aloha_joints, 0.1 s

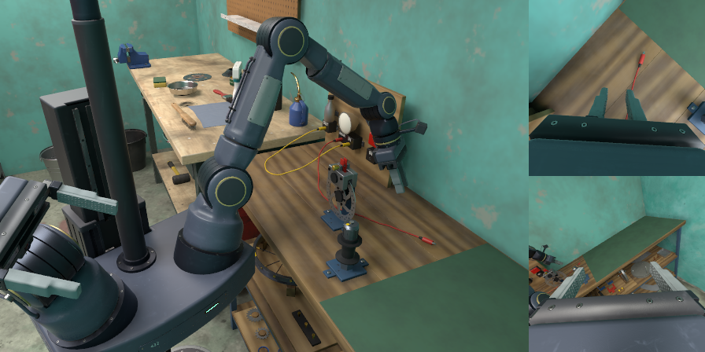R joints -18 -46 -16 131 29 47 131, 285 -174 354, 66 69 -29, 64 -72 -26, 110. L joints 64 9 -3 97 18 42 -64, 284 618 112, 39 12 -91, 30 -95 0, 30. Torso joints 493. Base. Camera 711 -287 664, -63 60 -49, 69 73 0
[1.120, 0.154, -0.057, 1.698, 0.308, 0.725, -1.116, 0.27, -0.310, -0.807, -0.274, 2.291, 0.512, 0.819, 2.288, 1.00, 0.493, 0.000, 0.000, 0.000]

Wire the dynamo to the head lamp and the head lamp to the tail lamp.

[1.020, 0.223, -0.025, 1.658, 0.228, 0.697, -1.035, 0.28, -0.311, -0.807, -0.274, 2.291, 0.512, 0.819, 2.288, 1.00, 0.493, 0.000, 0.000, 0.000]
